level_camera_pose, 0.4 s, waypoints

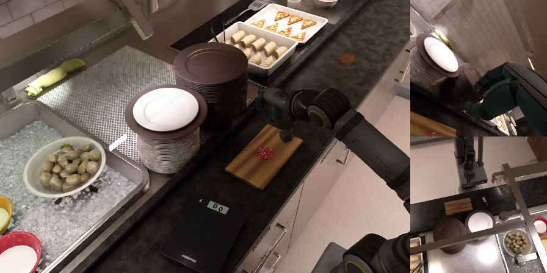R 127 611 693, -14 92 38, -54 -39 75, 24, tips 13 24 103, 18 58 105, 3 61 105. Camera 1821, -3 70 71, 100 4 0
R532653423486592538446461575024t500500500i500500500m500500500

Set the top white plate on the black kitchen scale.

R530653426485589542448456573030t500494501i500503500m500498499
